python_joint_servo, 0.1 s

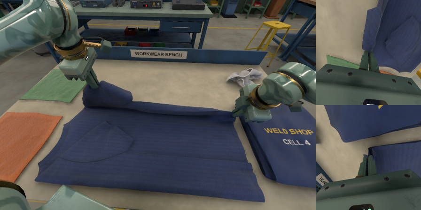R joints 112 41 -107 109 -125 77 -55, 556 -160 892, 32 9 -94, -92 -23 -33, 4. L joints 88 72 -58 124 136 -132 22, 442 346 988, 15 6 -99, -96 -24 -16, 4. Torso joints 239. Base. Head 19 49. Camera 184 26 1270, 62 21 -75, 32 -95 0
right.servo_j([1.951, 0.715, -1.871, 1.894, -2.174, 1.352, -0.959])
right.gripper.move(0.004)
left.servo_j([1.541, 1.254, -1.013, 2.159, 2.379, -2.312, 0.387])
left.gripper.move(0.004)
torso.move(0.239)
base.move(0.000, 0.000, 0.000)
head.move(0.328, 0.849)

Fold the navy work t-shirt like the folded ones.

right.servo_j([1.949, 0.715, -1.871, 1.876, -2.168, 1.351, -0.969])
right.gripper.move(0.000)
left.servo_j([1.541, 1.220, -1.013, 2.125, 2.360, -2.319, 0.366])
left.gripper.move(0.006)
base.move(-0.005, -0.002, 0.010)
